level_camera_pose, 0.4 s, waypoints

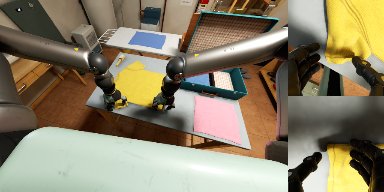R 114 545 256, 0 100 0, -98 0 22, 52, tips 0 -36 145, 23 33 147, 0 34 147, -23 34 147. L -170 545 273, -1 100 -1, 96 1 28, 60, tips 0 40 145, 23 -38 147, 0 -38 147, -23 -38 147. Base. Head 8 58. Camera 576, 0 85 53, 100 0 0
R529636314500600500402500522052t500500500i500500500m500500500r500500500 L458636318499600499596501528060t500500500i500500500m500500500r500500500 B500500500 E500500

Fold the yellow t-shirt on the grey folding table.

R529633314500600500400500499048t500502500i500498499m500499500r500499500 L457632318499600500587501549055t500498500i500501500m500501500r500501500
